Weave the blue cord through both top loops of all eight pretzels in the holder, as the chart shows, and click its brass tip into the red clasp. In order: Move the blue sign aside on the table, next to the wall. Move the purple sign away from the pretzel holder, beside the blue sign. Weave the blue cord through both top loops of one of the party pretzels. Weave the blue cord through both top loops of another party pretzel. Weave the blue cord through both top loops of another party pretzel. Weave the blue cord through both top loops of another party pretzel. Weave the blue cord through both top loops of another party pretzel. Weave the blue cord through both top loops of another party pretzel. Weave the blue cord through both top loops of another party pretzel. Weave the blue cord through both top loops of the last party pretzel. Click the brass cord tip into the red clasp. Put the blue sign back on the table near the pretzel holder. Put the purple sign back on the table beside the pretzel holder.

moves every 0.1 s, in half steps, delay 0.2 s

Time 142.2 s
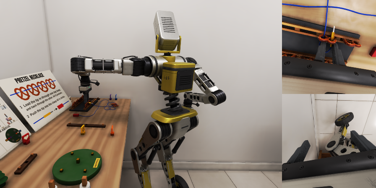C516 R600639548501600500527500404110e621567482 L403597521500600500497500400017e421522454

L500484500
L500470500
L502464501
L509468499500500500507
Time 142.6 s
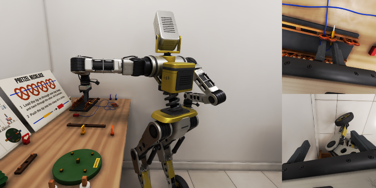C516 R600639548501600500527500404110e621567482 L403595521500600500497500400017e421522454

L529478498
L547492495
L543504495
L527514496
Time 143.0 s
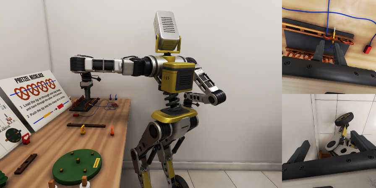C516 R600639548501600500527500404110e621567482 L407589521500600500497500400024e422521452

L511524498
L504528500e500498506
L500520500
hold
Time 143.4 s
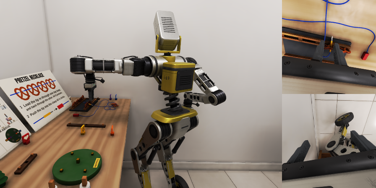C516 R600639548501600500527500404110e621567482 L412592520500600500497500400024e422522450

hold
hold
L499504491500500500493
L500514485
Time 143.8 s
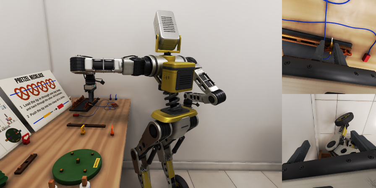C516 R600639548501600500527500404110e621566482 L412594520500600500497500400024e422521451

L500530489
L500538496
L498528499
L500514500500500500482
